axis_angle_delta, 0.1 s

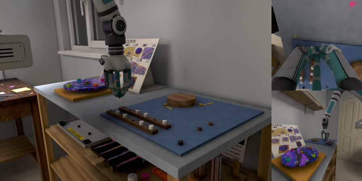R 493 21 73, 0 -1 -100, 67 -74 1, 10, tips 0 -12 147, 12 -4 146, 8 11 147, -7 11 148, -12 -4 147. Base. Camera 19 -708 295, 59 77 -24, 79 -61 -4

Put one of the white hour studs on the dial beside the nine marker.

position: 1.1 5.7 1.0; rotation: 0.37 0.91 0.19 0.2; gripper: 0.0; thumb: 0.0 0.8 -0.4; index: -0.9 0.3 -0.5; middle: -0.7 -0.9 -0.6; ring: 0.7 -1.0 -0.6; little: 1.0 0.3 -0.6
base: 0.0 0.0 0.0
